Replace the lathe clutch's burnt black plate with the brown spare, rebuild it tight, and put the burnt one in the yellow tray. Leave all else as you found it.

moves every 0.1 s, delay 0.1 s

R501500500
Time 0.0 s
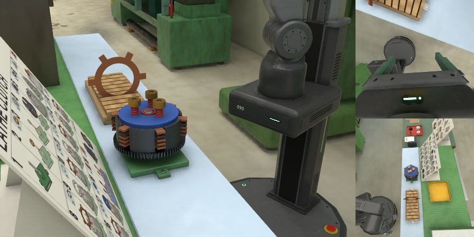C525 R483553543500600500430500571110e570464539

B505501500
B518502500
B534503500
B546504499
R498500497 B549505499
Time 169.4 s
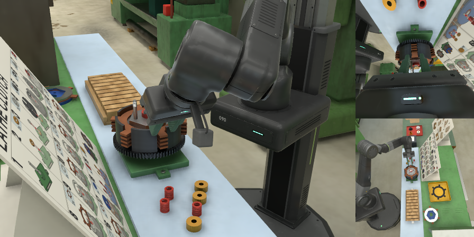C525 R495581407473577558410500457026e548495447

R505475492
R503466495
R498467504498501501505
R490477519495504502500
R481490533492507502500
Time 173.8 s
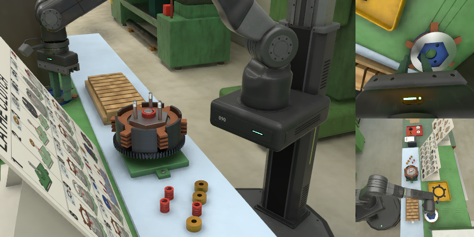C525 R423603496500600500417500555031e499491500

hold
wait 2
R501487500
R502475499
R506467496500499501500
R512468491500496500500
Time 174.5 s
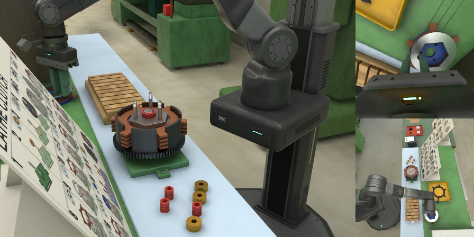C525 R423598495500600500417500555022e501489501

R524473480500491500500
R536479470501487499500
R545480463501484499500
R547479461500483499500
R547479461500483498500
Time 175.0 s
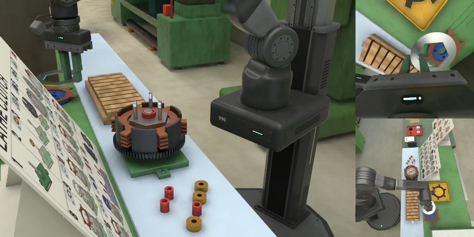C525 R438585483501600501408501539022e516479498

R547479460500483498500
R546479460500483498500
R546478461500483498500
R545479461500483498500
R545479460500483499500
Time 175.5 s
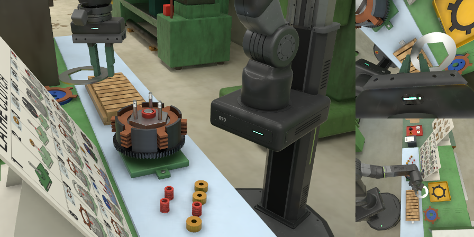C525 R460575464504600502401504512022e534472495

R545482460500483498500
R545485460499482498500
R544490460499482498500
R543495461499483498500
R537499464499485498500
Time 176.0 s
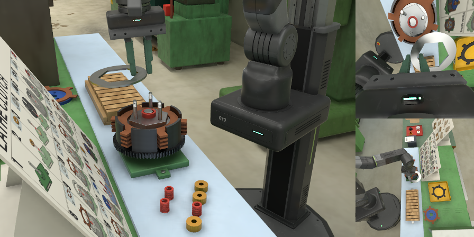C525 R486566440506600504403507476022e547469493

R530503471499487498500
R519512482499492499500
R509521491
R503523497499499500500
R501519500
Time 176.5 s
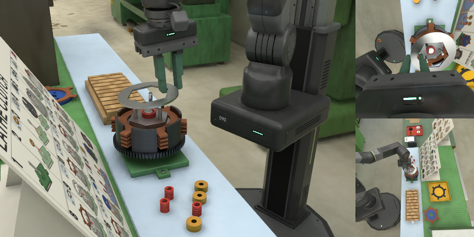C525 R499571427508600504410509458022e549470486

R500510501
hold
hold
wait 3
R500499502
hold
